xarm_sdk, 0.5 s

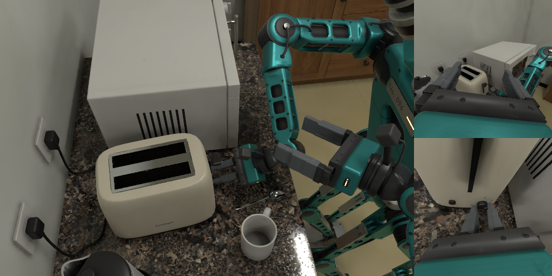R 532 16 948, 84 -13 -52, 12 -90 41, 23. L 401 160 1278, 74 -67 -7, -66 -70 -26, 94. Camera 571 535 1806, -2 -60 -80, -99 9 -4
right.set_servo_cartesian([532.4, 15.6, 947.5, 141.7, -48.3, 38.2])
right.set_gripper_position(207)
left.set_servo_cartesian([401.1, 159.9, 1278.0, -104.9, -74.3, -117.8])
left.set_gripper_position(850)

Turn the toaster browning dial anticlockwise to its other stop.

right.set_servo_cartesian([532.9, 13.9, 948.3, 117.2, -33.3, 54.3])
right.set_gripper_position(171)
left.set_servo_cartesian([401.4, 159.6, 1278.0, -105.0, -74.3, -117.8])
